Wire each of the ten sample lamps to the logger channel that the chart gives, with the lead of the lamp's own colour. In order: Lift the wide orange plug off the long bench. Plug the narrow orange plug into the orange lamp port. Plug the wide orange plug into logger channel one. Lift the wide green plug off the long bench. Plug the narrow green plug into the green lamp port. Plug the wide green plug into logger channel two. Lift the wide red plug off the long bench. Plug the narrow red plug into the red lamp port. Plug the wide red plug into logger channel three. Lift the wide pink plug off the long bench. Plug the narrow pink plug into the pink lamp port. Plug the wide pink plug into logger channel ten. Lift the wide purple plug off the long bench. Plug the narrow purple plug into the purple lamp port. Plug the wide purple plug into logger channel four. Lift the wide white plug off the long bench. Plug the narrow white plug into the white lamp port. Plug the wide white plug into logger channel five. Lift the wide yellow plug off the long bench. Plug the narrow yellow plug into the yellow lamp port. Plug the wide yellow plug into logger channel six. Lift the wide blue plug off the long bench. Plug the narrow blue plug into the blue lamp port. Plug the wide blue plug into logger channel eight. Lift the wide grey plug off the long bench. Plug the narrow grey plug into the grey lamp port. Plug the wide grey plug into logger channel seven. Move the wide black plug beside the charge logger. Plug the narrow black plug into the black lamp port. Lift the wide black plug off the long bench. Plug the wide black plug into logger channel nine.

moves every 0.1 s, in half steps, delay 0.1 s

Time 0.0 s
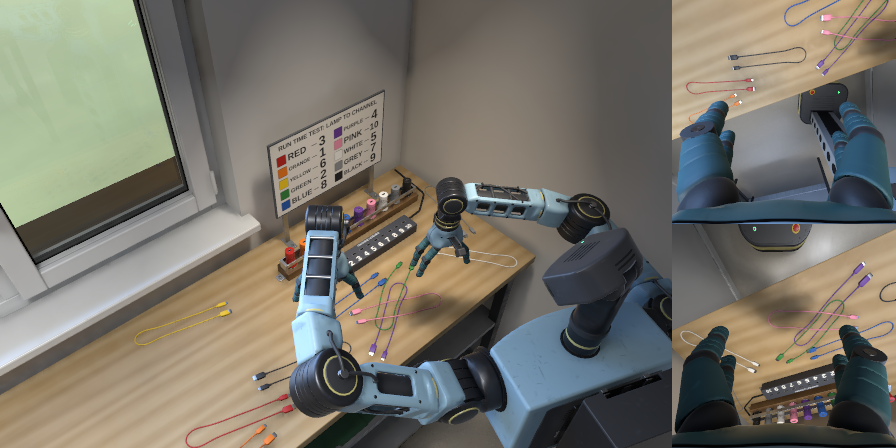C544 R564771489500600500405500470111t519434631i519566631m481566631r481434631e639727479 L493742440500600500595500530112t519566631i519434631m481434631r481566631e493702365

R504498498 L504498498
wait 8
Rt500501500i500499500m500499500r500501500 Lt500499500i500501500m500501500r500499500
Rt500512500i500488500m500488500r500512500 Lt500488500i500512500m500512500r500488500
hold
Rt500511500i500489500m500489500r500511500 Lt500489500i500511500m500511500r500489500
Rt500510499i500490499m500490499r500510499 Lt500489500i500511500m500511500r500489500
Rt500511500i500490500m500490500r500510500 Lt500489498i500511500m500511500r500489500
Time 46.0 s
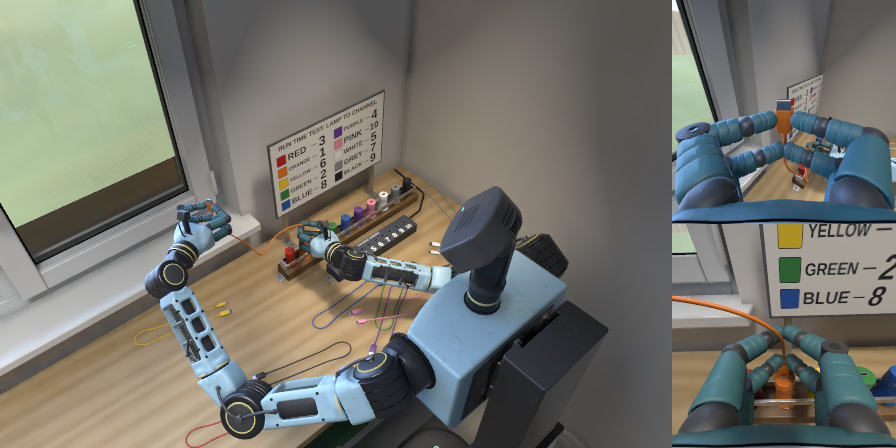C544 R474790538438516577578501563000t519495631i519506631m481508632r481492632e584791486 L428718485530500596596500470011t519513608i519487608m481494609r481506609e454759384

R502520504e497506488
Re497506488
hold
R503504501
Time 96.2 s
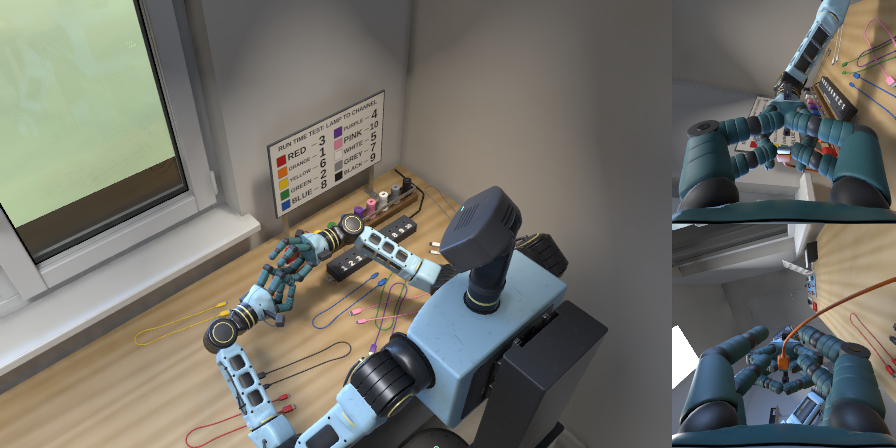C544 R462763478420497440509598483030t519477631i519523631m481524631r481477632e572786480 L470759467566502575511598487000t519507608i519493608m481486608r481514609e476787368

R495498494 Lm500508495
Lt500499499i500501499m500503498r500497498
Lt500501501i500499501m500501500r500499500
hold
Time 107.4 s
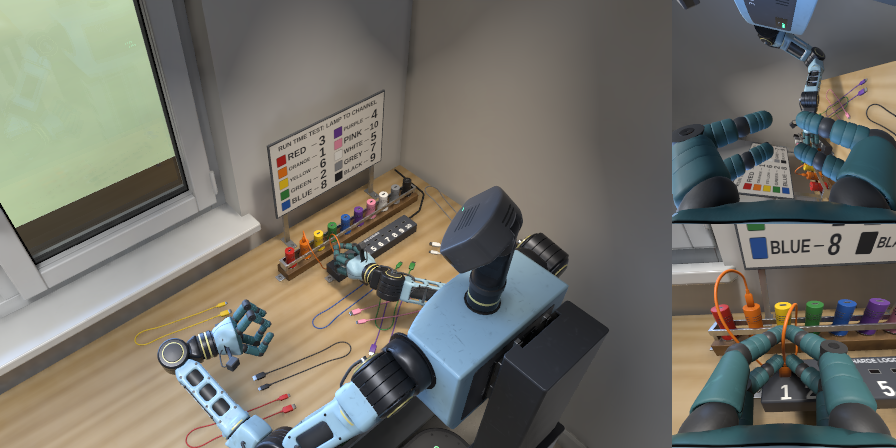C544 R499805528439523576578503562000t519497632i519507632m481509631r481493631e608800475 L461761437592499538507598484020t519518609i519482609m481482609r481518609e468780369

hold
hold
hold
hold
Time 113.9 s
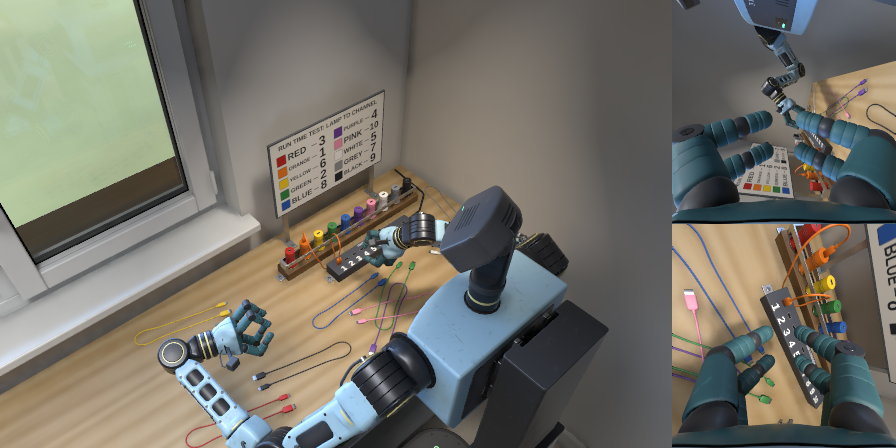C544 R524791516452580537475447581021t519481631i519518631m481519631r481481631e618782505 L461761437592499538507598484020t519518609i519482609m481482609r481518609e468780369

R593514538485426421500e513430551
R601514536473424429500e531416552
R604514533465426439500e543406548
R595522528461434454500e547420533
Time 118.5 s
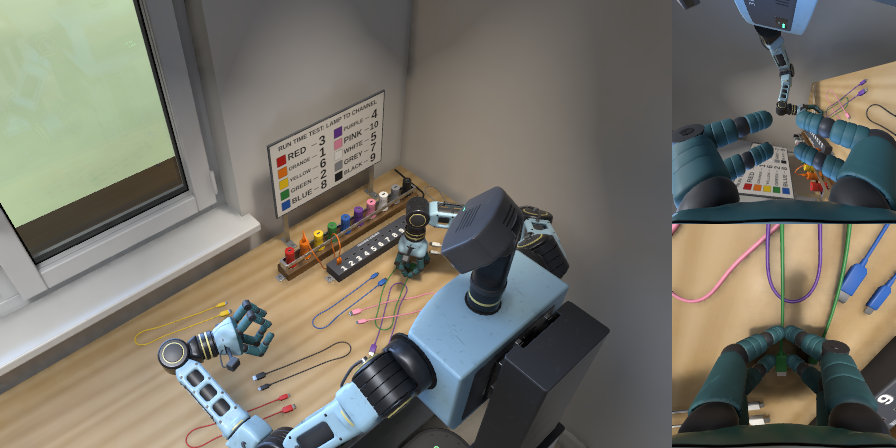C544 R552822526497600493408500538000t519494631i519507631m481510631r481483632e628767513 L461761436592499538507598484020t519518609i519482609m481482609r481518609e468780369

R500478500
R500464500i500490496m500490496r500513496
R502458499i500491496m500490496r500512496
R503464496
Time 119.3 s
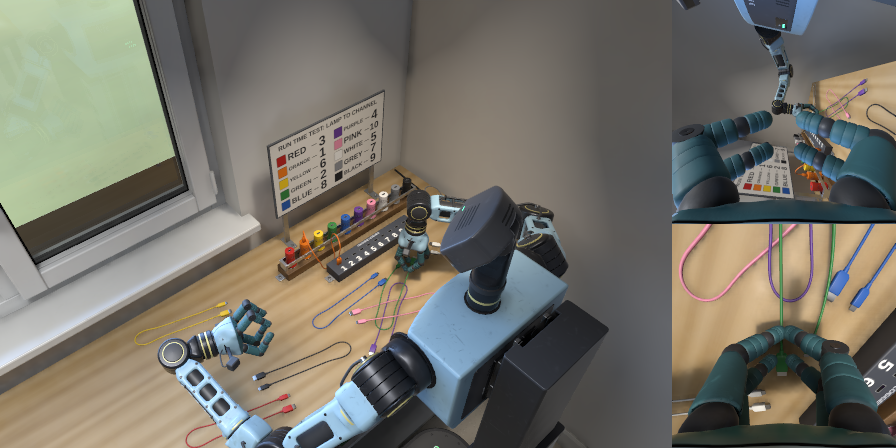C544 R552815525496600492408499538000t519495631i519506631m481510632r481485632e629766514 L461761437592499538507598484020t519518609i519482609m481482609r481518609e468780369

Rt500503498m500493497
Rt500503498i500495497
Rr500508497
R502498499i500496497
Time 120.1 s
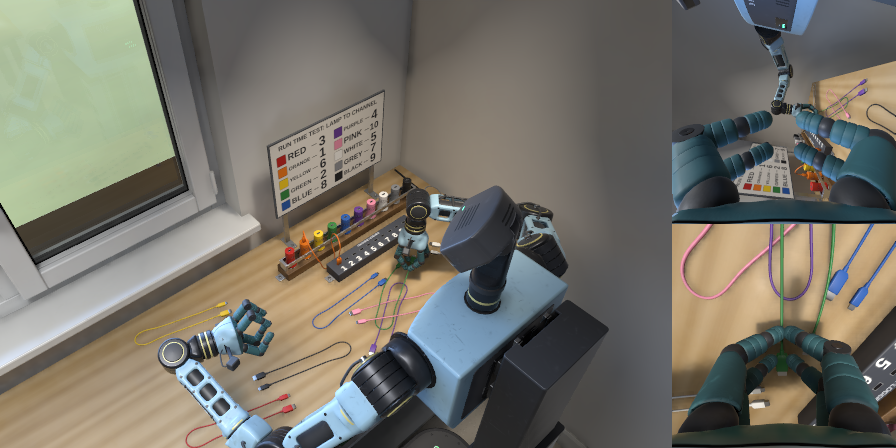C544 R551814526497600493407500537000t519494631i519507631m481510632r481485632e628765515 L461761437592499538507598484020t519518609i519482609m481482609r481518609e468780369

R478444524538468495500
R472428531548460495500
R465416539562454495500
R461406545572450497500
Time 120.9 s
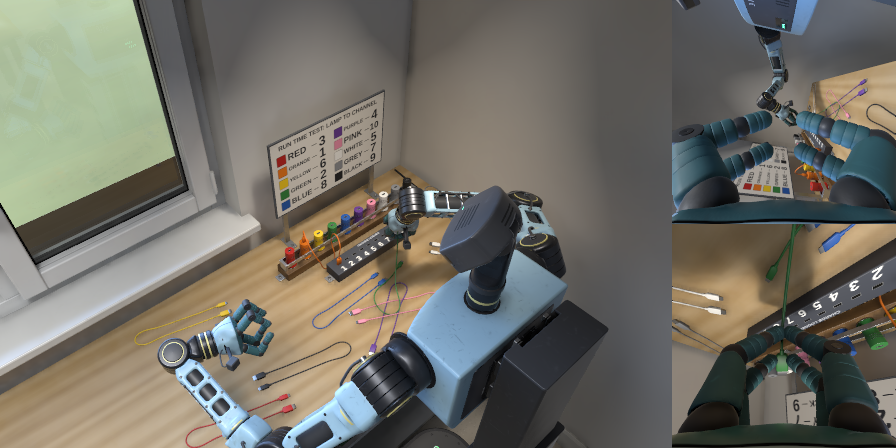C544 R541790539491586550401495489000t519494631i519507631m481510632r481485632e621758519 L461761437592499538507598484021t519519609i519481609m481482609r481518609e468780369

R467382529562438519500 L531450556464500484500m500499500r500501500
R470376521555434523500 L544430583446500475500
R474370510548428526500e593444487 L554414605433500470500
R477364502540422528500t500502499 L559404616426498464500
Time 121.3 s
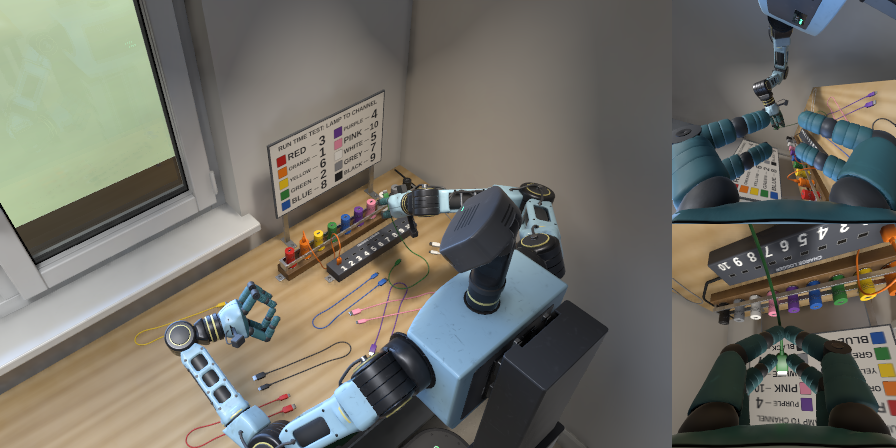C544 R535771544464564568410496456000t519494631i519507630m481510632r481485632e627752520 L466754446593499537515592465024t519520609i519480609m481481609r481519609e466778372

R477362493533418528500 L560400622423498463500
R478364486529416528500 L559400625420496462500e467452580
R479376479524416528500 L558400627420496462500e470446587
R480390472520414528500 L558402627420496462500
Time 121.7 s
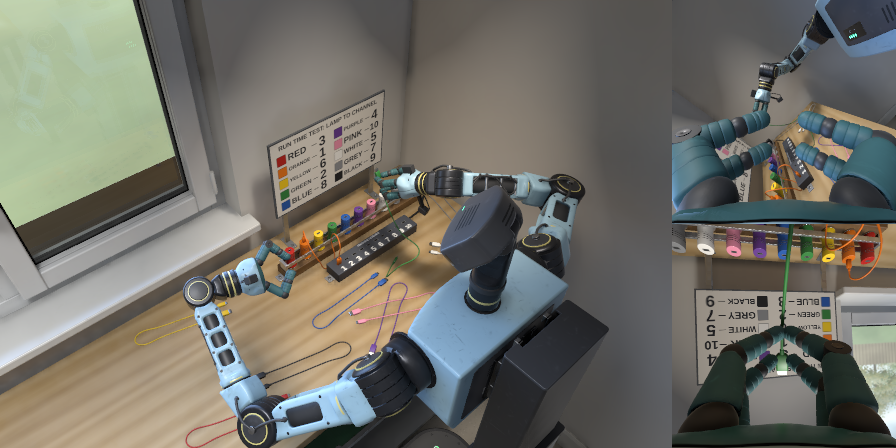C544 R530750543429545554438497422000t519494631i519507630m481510632r481485632e642743516 L475739465593498538530565430024t519520609i519480609m481480609r481520609e461772383

R481410465514414529500 L558402627420496462500
R479428457509414529500t500502499 L558406627423496463500
R481446449505416529500i500497499 L559416616432496468500
R480460443502416528500 L561432602443496474500
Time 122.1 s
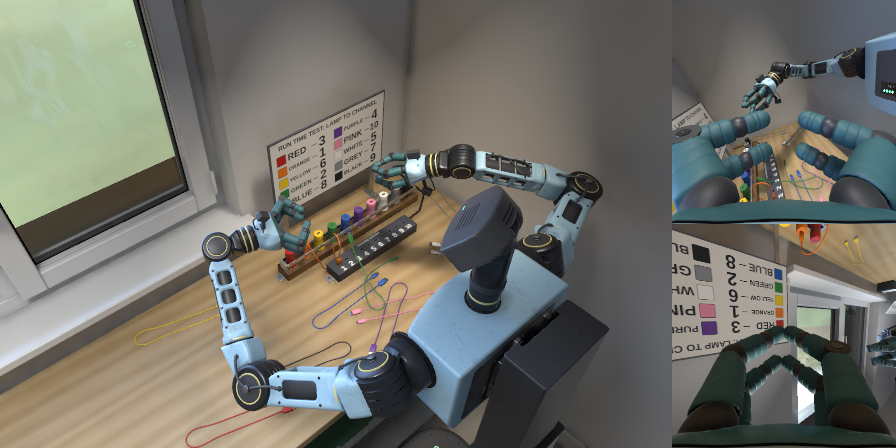C544 R526737537407532518480498402000t519494631i519507630m481505630r481490630e650738512 L484724485592497539538524411024t519520609i519480609m481480609r481520609e458763399

R476468430499420527500 L563454577463496482500
R472472418497426526500 L566474555480496490500
R470474408496438524500 L567488539491496495500
R468478404495450522500 L566494531e510500522
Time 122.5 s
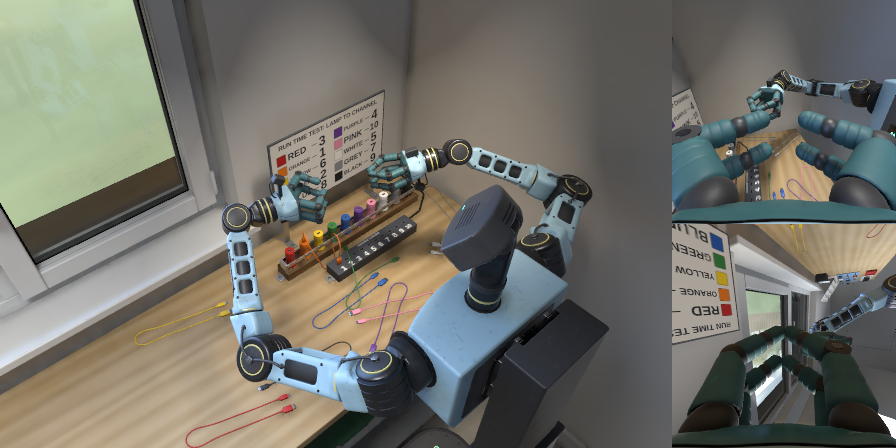C544 R522732526404520479522499402000t519494631i519507631m481505630r481490630e645742514 L494717498592497540540501408024t519520609i519480609m481480609r481520609e460756410

R470482408495466518500 L566496526e509500520
R474488417495478513500 L560496525
R481490432495488509500 L551496520
R488494451 L537498513
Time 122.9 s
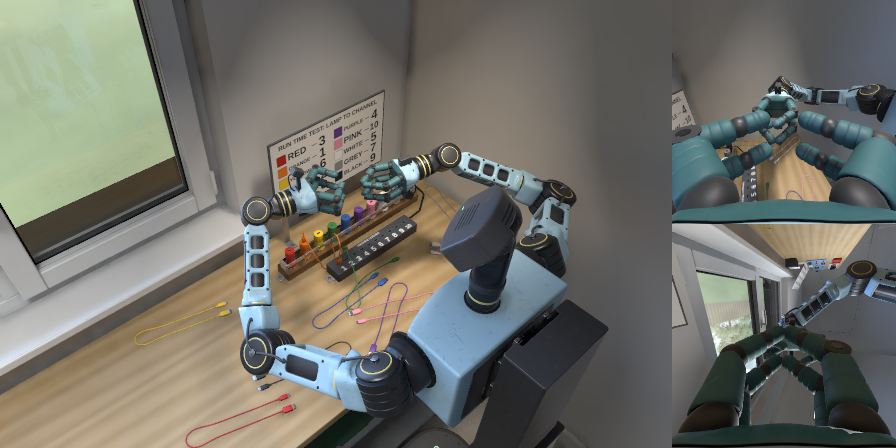C544 R517730511409511460540500408000t519494631i519507631m481505630r481490630e638749517 L504716502591497541541500409024t519520609i519480609m481480609r481520609e461756414

R493496470497498504500 L523498507
hold
R498498492
hold
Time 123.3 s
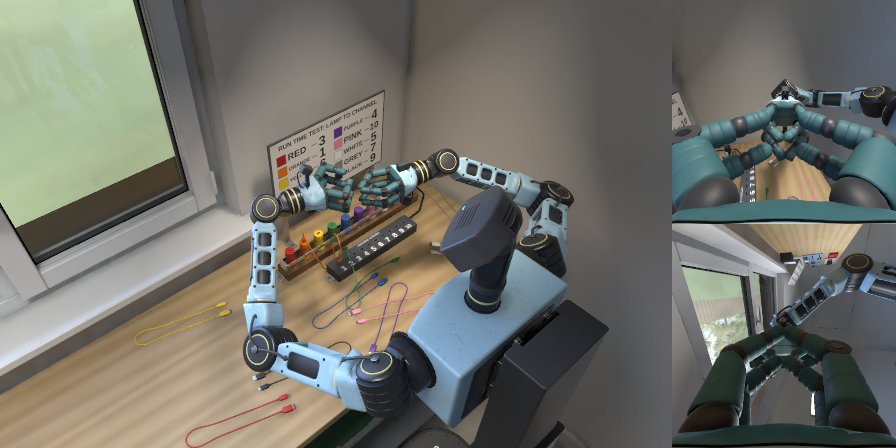C544 R515729507409508459541499409000t519494631i519507631m481505630r481490630e637750517 L508716504591497541541500409024t519520609i519480609m481480609r481520609e462756415

hold
hold
hold
hold
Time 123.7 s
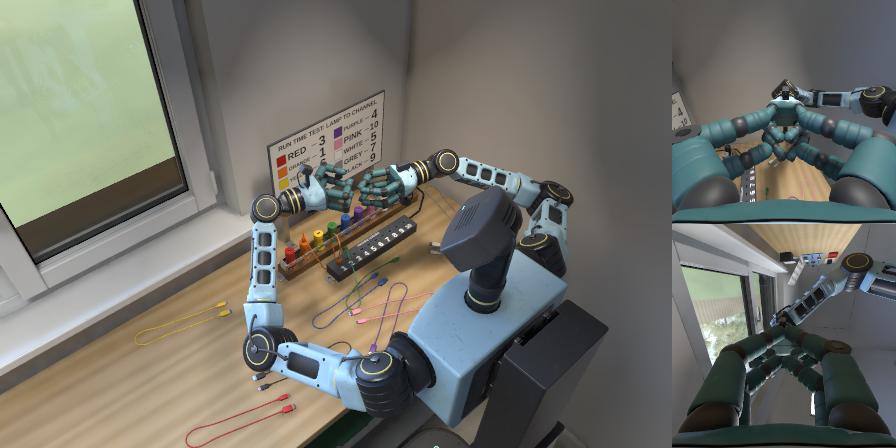C544 R515729507409508459541499409000t519494631i519507631m481505630r481490630e637750517 L508716504591497541541500409024t519520609i519480609m481480609r481520609e462757415

L498500496
R498500496 L497500495
Re496496502
hold
hold
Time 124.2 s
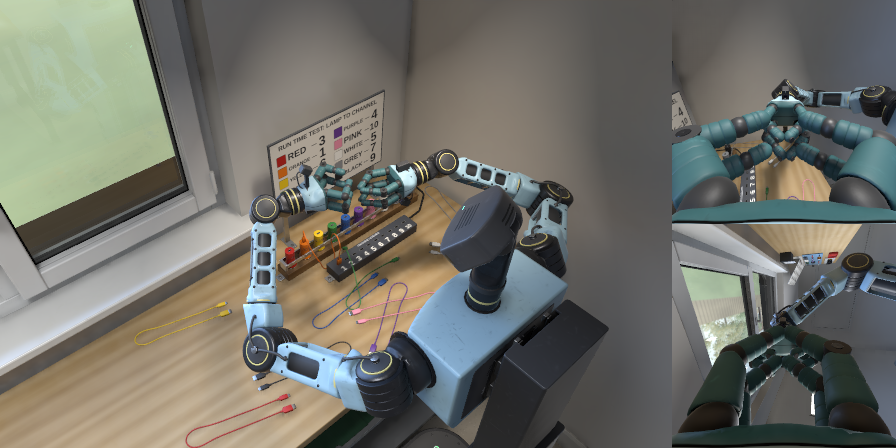C544 R515729507409508459541499409000t519494631i519507631m481505630r481490630e637750518 L508716504591497541541500409024t519520609i519480609m481480609r481520609e462757415

hold
hold
R503508492491500491500t500500499i500498499m500500499r500501500 L492506484508500503500t500499499i500502499m500502499r500498499
R506518484479500479500t500494501i500504500m500506501r500497501 L479518466517500508500t500497498i500505497m500505497r500495497
R509536472456500459500t500488500i500511500m500512501r500493501 L459538433534500515500t500499499i500502499m500502499r500498499
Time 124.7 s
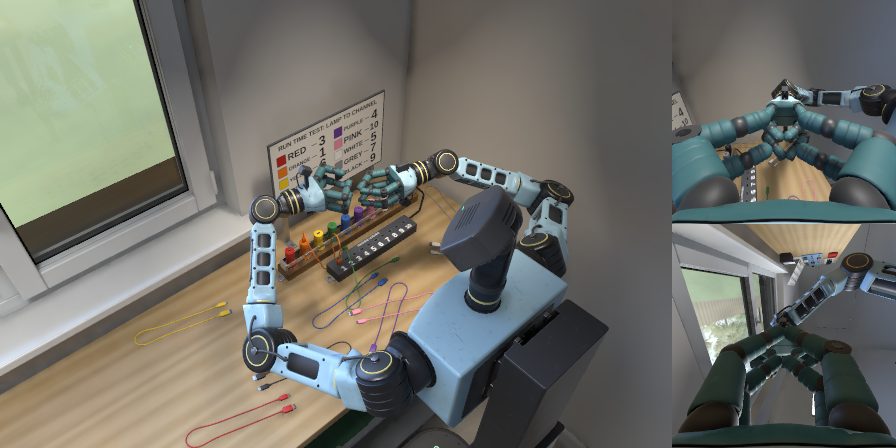C544 R515730506409509459541497409000t519493630i519507631m481505629r481490630e637749518 L507716503591497541541502409023t519519609i519481609m481481609r481519609e462757415

R513550463436502440500t500487501i500513501m500513502r500491501 L441554404548500522500t500497499i500505498m500505498r500495498
R516562459422506424500e506468504 L426570380560502529500t500500502i500499502m500499502r500501502
R519568460415514414500t500496500i500505500 L418580368566502533500
R523568465414522408500 L415584363569502534500t500501501e502554386
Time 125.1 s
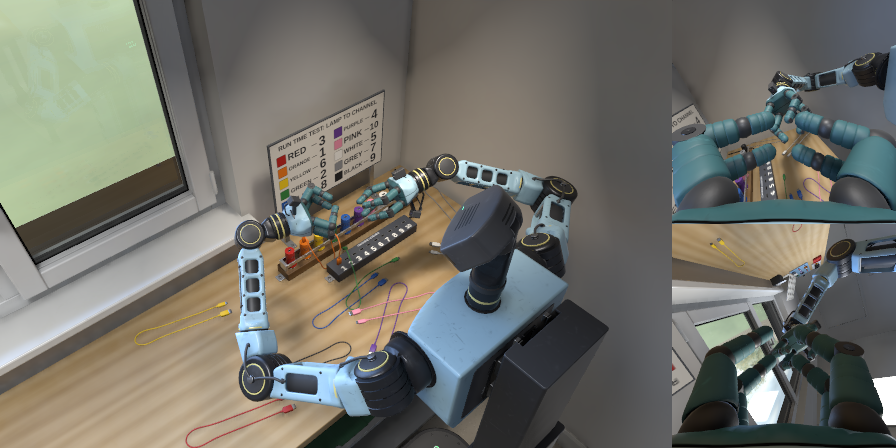C544 R517738501414522455532455417022t519481631i519519631m481517631r481482631e638746518 L498725489591496541541529413017t519517608i519484608m481484608r481516608e460764404

R526568475415532405500m500501500 L415586363572504535500m500498501e509546387
R529566482417540404500 L415588363572504535500i500499500r500501500
R530564488421550407500t500501500 L415590363572504535500
R531564494423558408500i500499500 L414590366572504535500
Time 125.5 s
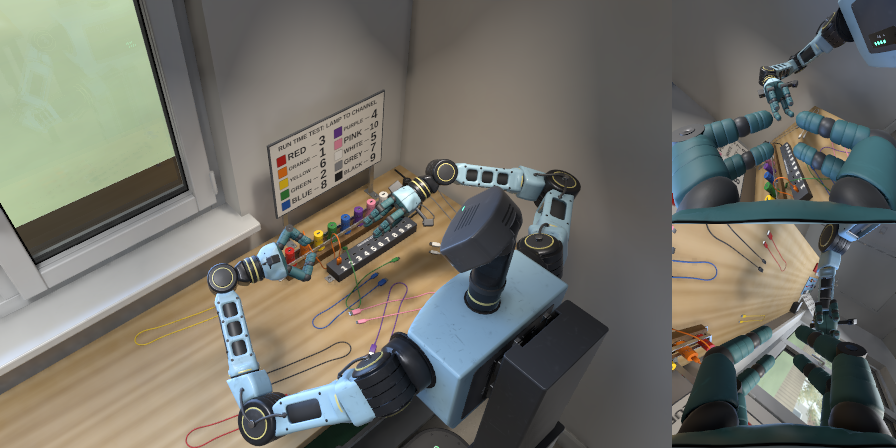C544 R521749497422542453487416447023t519480631i519520631m481518631r481481631e639741518 L484738468591497541532566432020t519518609i519482609m481482609r481518609e461773385

R531564501429566410500 L415590368572504535500
R534564506432574413500 L417588371570504536500
R535564512434582416500 L420584378566504533500
R536566516438588421500e502484499 L435570400553504528500
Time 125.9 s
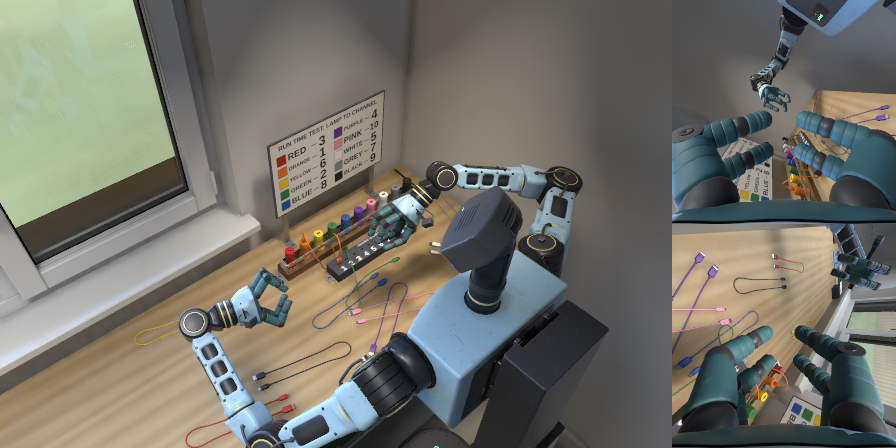C544 R526760497431560459436423495021t519481631i519519631m481518631r481481631e640738518 L470753448592498540518591463020t519518609i519482609m481482609r481518609e465778372

R536568520443594425500e502484499 L453552425541504521500
R538570524445600431500 L474530455
R540572528449604434500
R542572529452606441500
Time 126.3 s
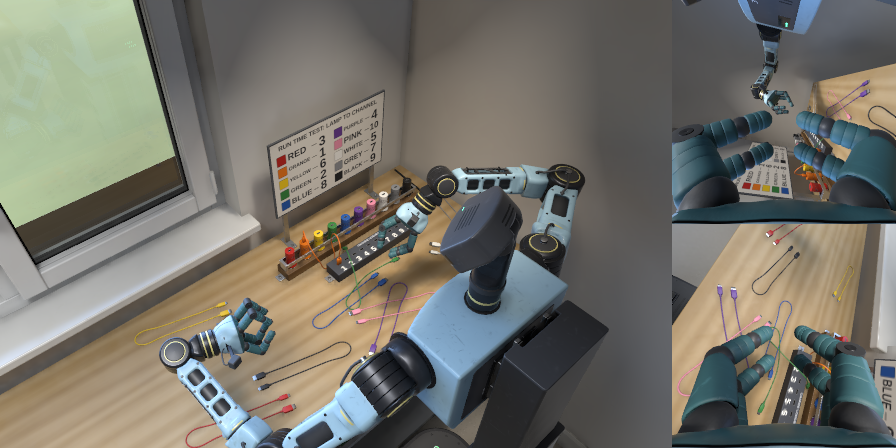C544 R532771501441575470424461552021t519481631i519519631m481518631r481481631e641736517 L462761437592499539508598483020t519518609i519482609m481482609r481518609e468779368

R540568528457604447500
R533556524467588458500 L502500499
R526540517477566471500
R516524510487540482500
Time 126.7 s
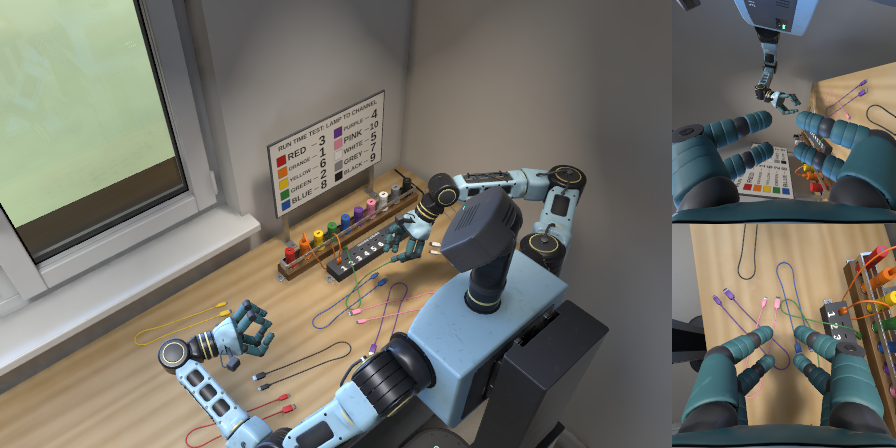C544 R538782505450584481457495590021t519481631i519519631m481518631r481481631e642736517 L462761436593499538507598484020t519518609i519482609m481482609r481518609e468779368

hold
hold
hold
hold
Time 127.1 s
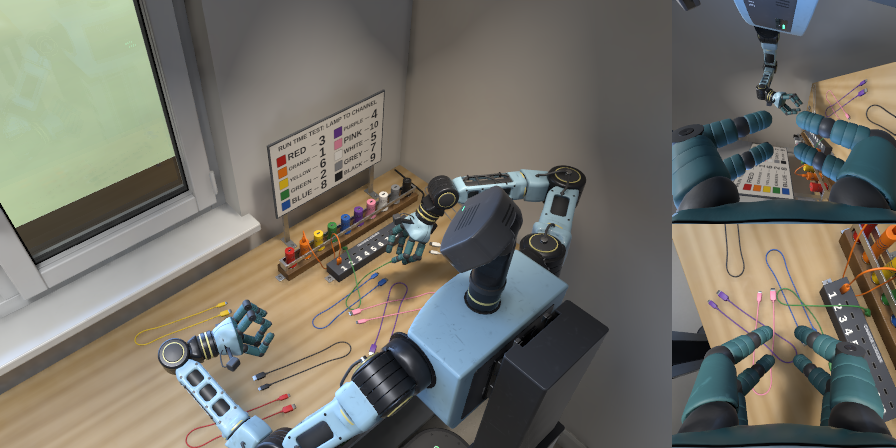C544 R539784507452586484469501595021t519481631i519519631m481518631r481481631e642737517 L462761436593499538507598484020t519518609i519482609m481482609r481518609e468779368

hold
hold
hold
hold
L503498501
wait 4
R519498511500504500500 L510502506488500499500t500499500i500502499m500502499r500498499
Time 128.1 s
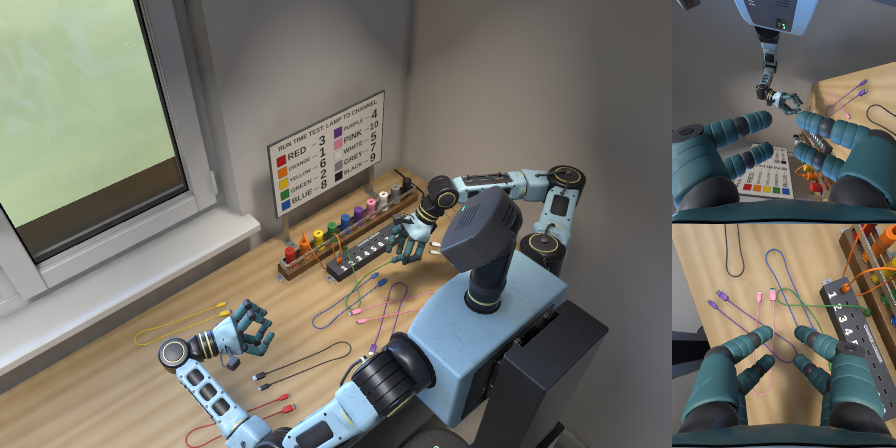C544 R539784507452586484469500595021t519481631i519519631m481518631r481481631e642737517 L462761437593499538507598484020t519518609i519482609m481482609r481518609e468779368

R537494527500510500500 L517506516470500497500t500497498i500505497m500505497r500495497
R568490554500518500500 L533512537439502493500t500499499i500502499m500502499r500498499e482478495
R590486573500526500500 L546516556412502491500t500500501i500500501m500500501r500500501
R590488573502526499500 L557522573390498492500
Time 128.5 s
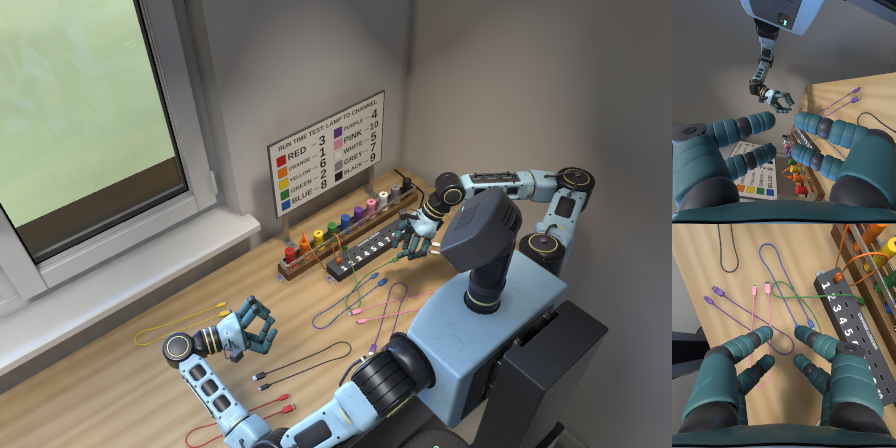C544 R545783511452586487474500597021t519481631i519519631m481518631r481481631e646736514 L464762440593505537509594466016t519516608i519485607m481485608r481515607e467778368

R575490560502522499500 L563526581378494496500
R548494535 L566532588374488500500
R524496518 L565536591375482506500r500501500
R510498506500502500500 L569540594378474513500
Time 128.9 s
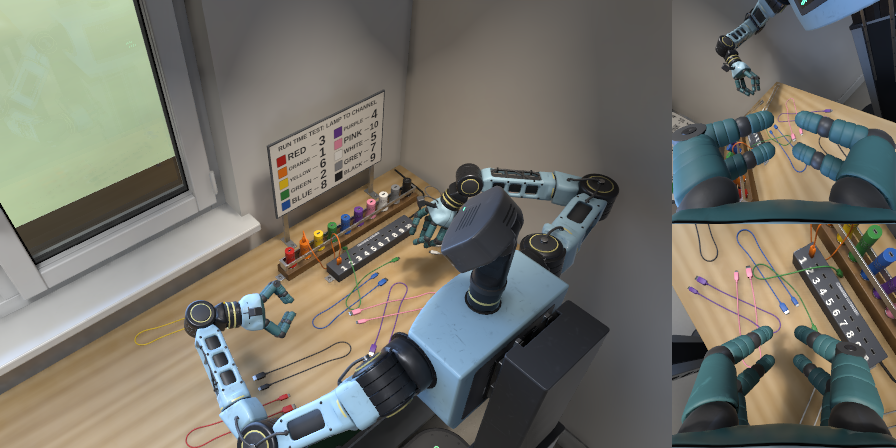C544 R556782520450586493485500599021t519481631i519519631m481518631r481481631e657735506 L474767453593524529512554417018t519517610i519483609m481484609r481516609e462773372

L569544594383468520500
L571548595388460526500
L570550595396454534500
L570552595403446539500
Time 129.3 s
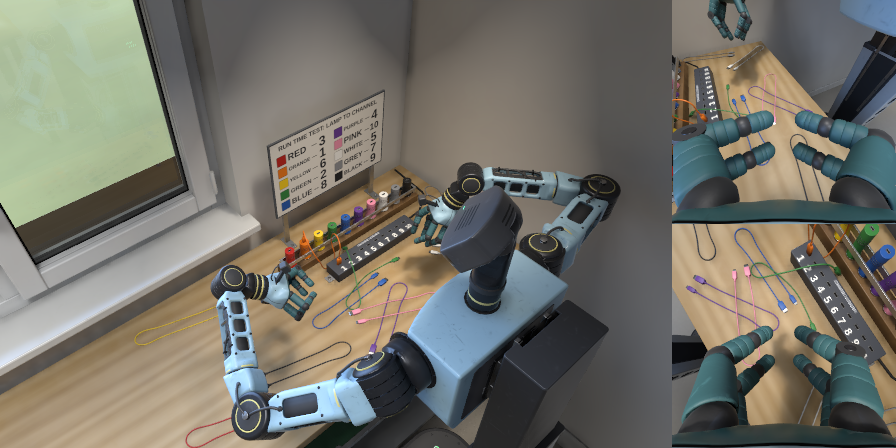C544 R557782521450587493486500599021t519481631i519519631m481518631r481481631e658735505 L485775468585549519524496403018t519517610i519483609m481484609r481517609e458769384

L567554594413440546500
L566556593424432549500
L563556592436426552500
L562554590449420555500
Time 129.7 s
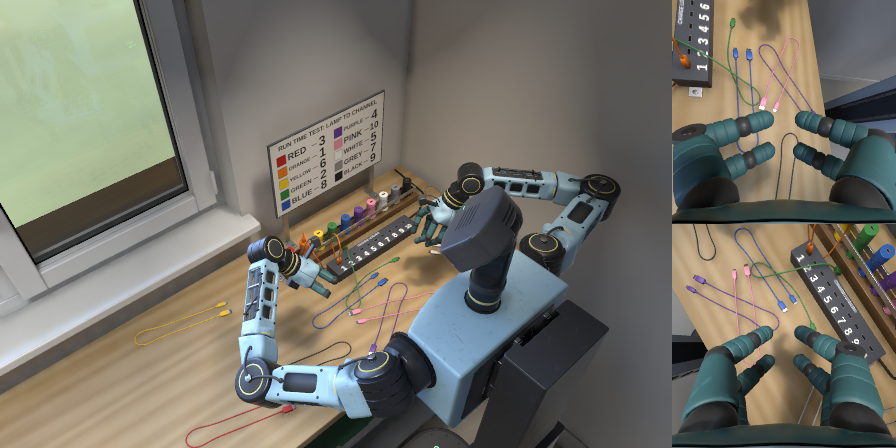C544 R557782521450587493486500599021t519481631i519519631m481518631r481481631e658735505 L495784482565575512556463426018t519517610i519483609m481483609r481517609e459764400

L560552589462416556500
L557550588477412555500
L554548587491410555500
L553544583506410550500
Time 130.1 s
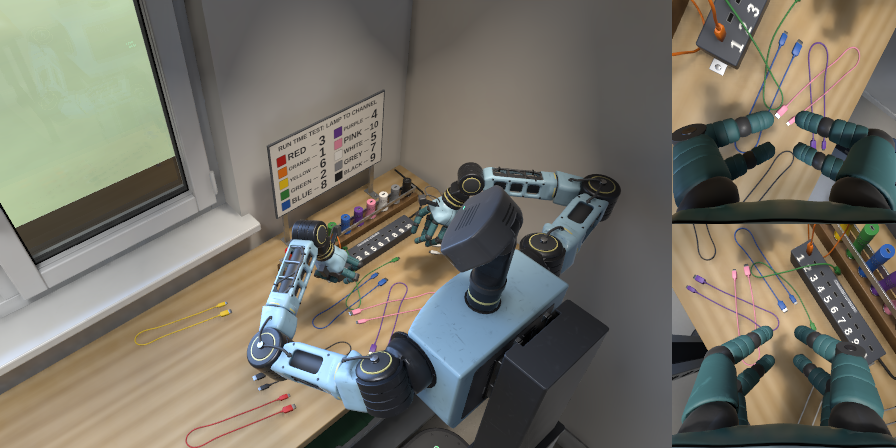C544 R557782521450587493486500599021t519481631i519519631m481518631r481481631e658735505 L504794497534593515590472467018t519517610i519483609m481483609r481517609e464761415

L552542577517416545500
L543550562522430536500
L533560546522448527500e543516535
L519572526517470516500e530522517
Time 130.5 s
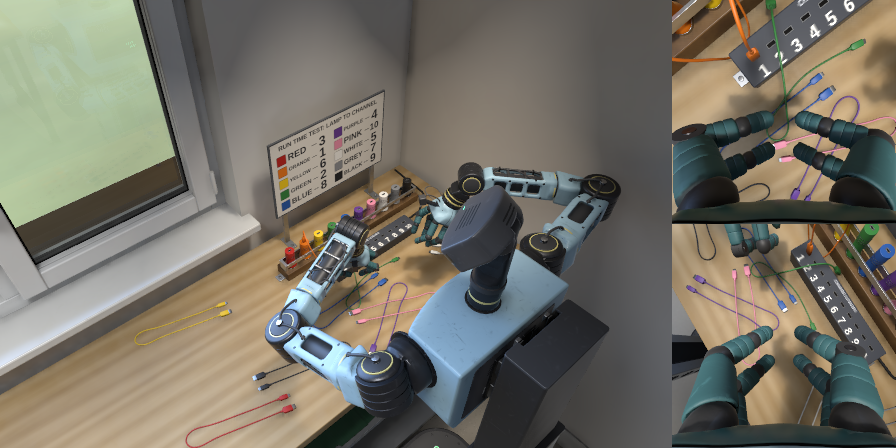C544 R557782521450586493486500599021t519481631i519519631m481518631r481481631e658735505 L511801509502596528600496508018t519517610i519483609m481483609r481517609e472760426

L510578513e519526502
L503568501
L501552497503498501500
L501530497
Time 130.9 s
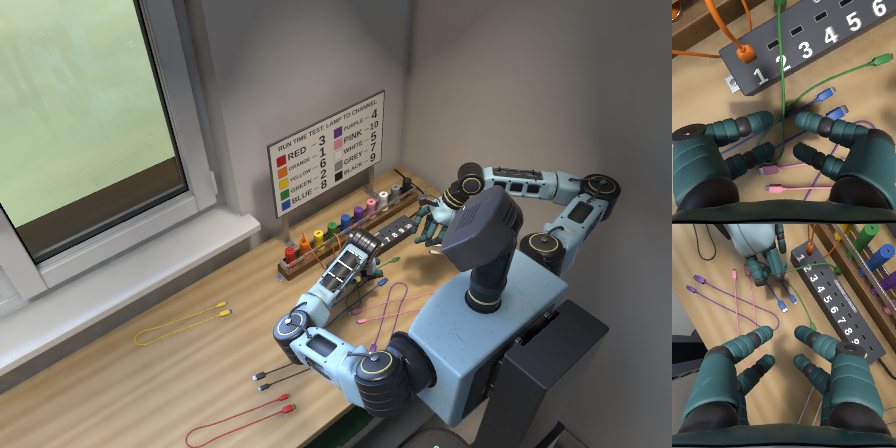C544 R557782521450586493486500599021t519481631i519519631m481518631r481481631e658735505 L512813512494594533598500518018t519517610i519483609m481483609r481517609e476764427

hold
hold
hold
hold
hold
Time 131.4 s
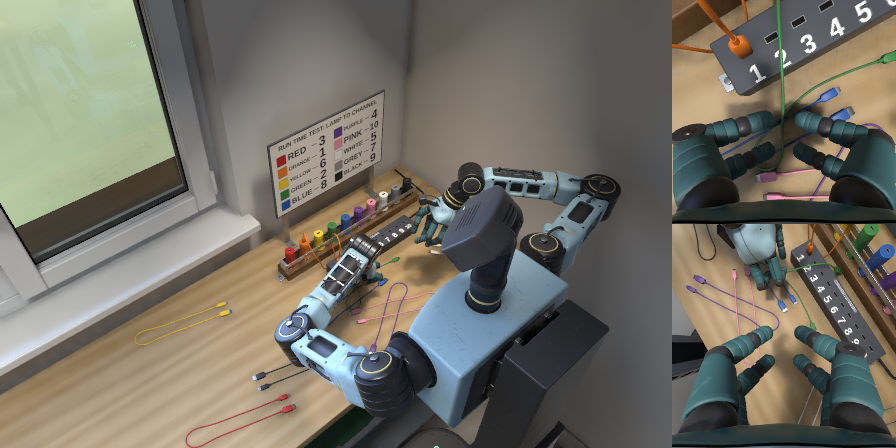C544 R557782521450586493486500599021t519481631i519519631m481518631r481481631e658735505 L512816512494594533598500518018t519517610i519483609m481483609r481517609e477766427

hold
L498498496
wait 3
L499506498
L498512501
L497524504
L496532506
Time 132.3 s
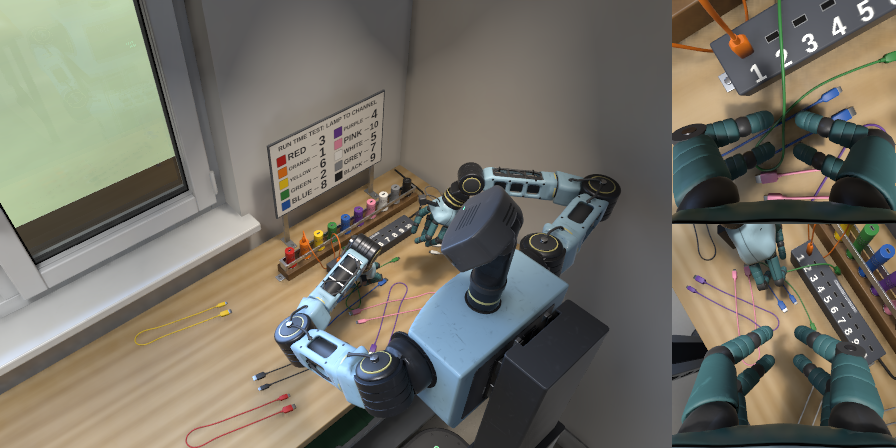C544 R557782521450586493486500599021t519481631i519519631m481518631r481481631e658735505 L512816512494594533598500518018t519517610i519483609m481483609r481517609e477766427

L496536506
L496534506
L496524506
L497516504
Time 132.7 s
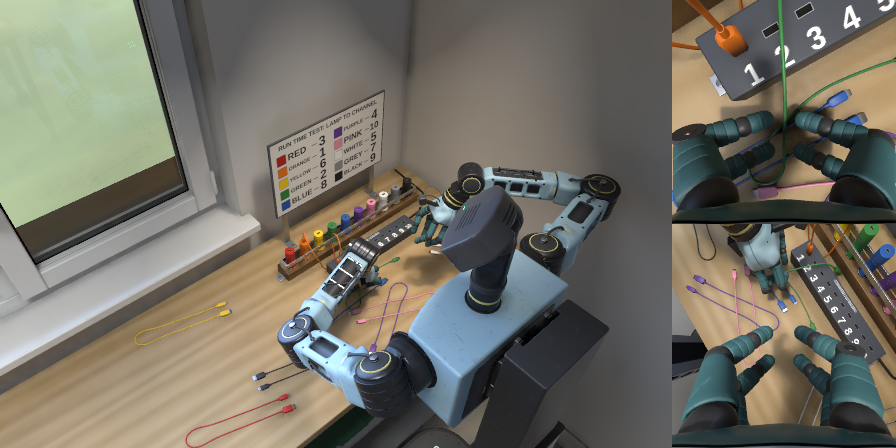C544 R557782521450586493486500599021t519481631i519519631m481518631r481481631e658735505 L512822513494594533598500518018t519517610i519483609m481483609r481517609e478768427

hold
hold
hold
Lt500495500i500505500m500505500r500495500
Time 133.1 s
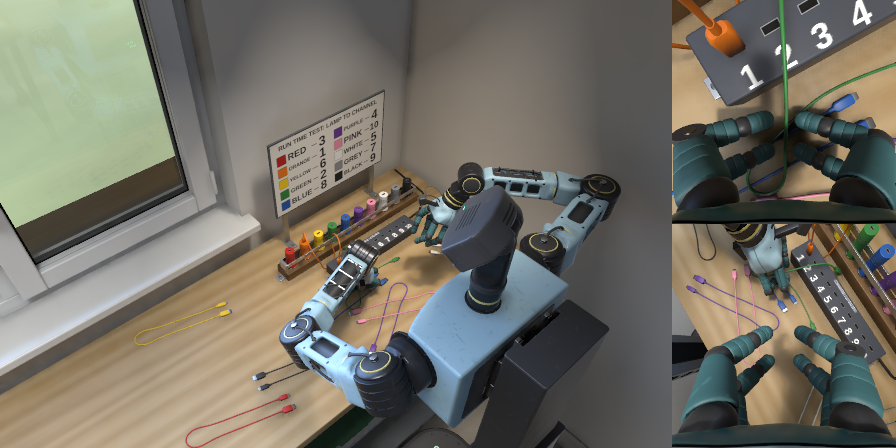C544 R557782521450586493486500599021t519481631i519519631m481518631r481481631e658735505 L511824514494594533598500518018t519517610i519483609m481483609r481517609e479768427

hold
Lt500494500i500505500m500505500r500495500
Lt500494500i500505500m500505500r500495500
Lt500495500i500505500m500505500r500495500
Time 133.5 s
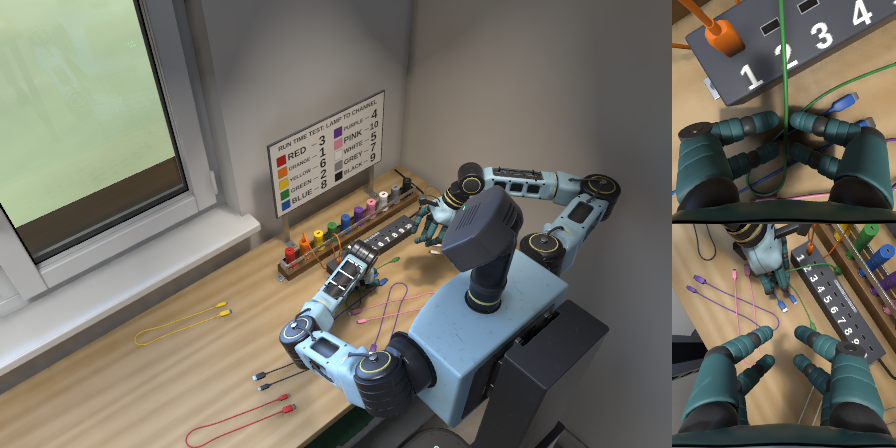C544 R557782521450586493486500599021t519481631i519519631m481518631r481481631e658735505 L511824514494594533598500518008t519512610i519488609m481488609r481513609e479768427

Lt500495500i500505500m500505500r500495500
Lt500494500i500505500m500505500r500495500
L501496497t500494499i500505499m500505499r500495500
L501490497t500499499i500501499m500506499r500494500
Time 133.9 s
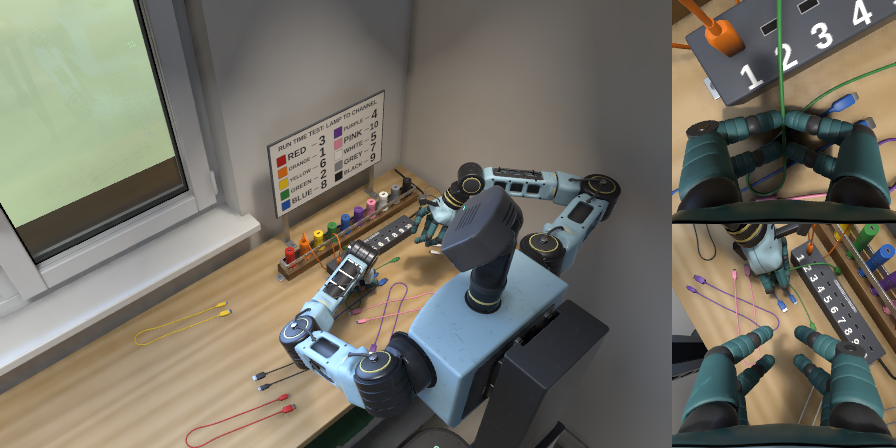C544 R557782521450586493486500599021t519481631i519519631m481518631r481481631e658735505 L511824514494594533598500518000t519507611i519491611m481492610r481509610e479768427

L502480495t500497497i500504497m500504497r500497497
L501472493t500495496i500508495m500507495r500494495
L501468493t500493495i500510493m500510492r500491492
L500466491t500493494
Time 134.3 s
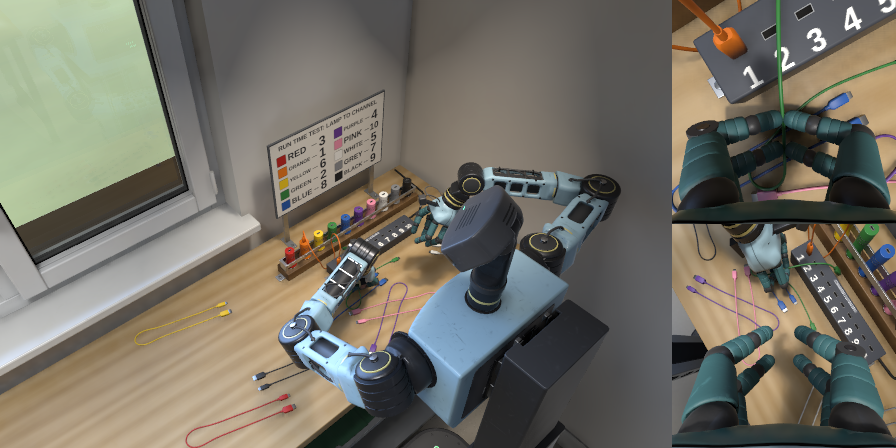C544 R557782521450586493486500599021t519481631i519519631m481518631r481481631e658735505 L512821513494594533598500518000t519507611i519491610m481492611r481509611e479768427

L501472493
L499478494t500493495
hold
Le497490504
